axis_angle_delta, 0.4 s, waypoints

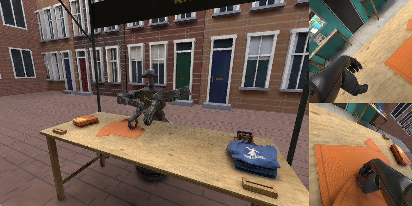R 527 42 21, -4 3 -100, 71 -71 -5, 7, tips 16 41 121, 21 61 124, 4 66 124, -12 65 121, -28 66 109. L 629 255 143, 0 0 -100, -99 16 0, 49, tips 15 -15 124, 21 -79 125, 4 -79 125, -12 -80 121, -28 -82 109. Base. Camera 1568 746 545, -88 -41 -22, -42 91 0

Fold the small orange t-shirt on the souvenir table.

right gripper: 2.0; thumb: -0.1 -1.0 0.3; index: 0.0 0.2 0.1; middle: 0.0 -0.2 0.1; ring: 0.0 -0.1 0.0; little: 0.0 -0.2 0.0
left position: 0.0 0.0 0.0; gripper: 5.0; thumb: 0.0 0.0 0.0; index: 0.0 0.0 0.0; middle: 0.0 0.0 0.0; ring: 0.0 0.0 0.0; little: 0.0 0.0 0.0
base: 0.0 0.0 0.0
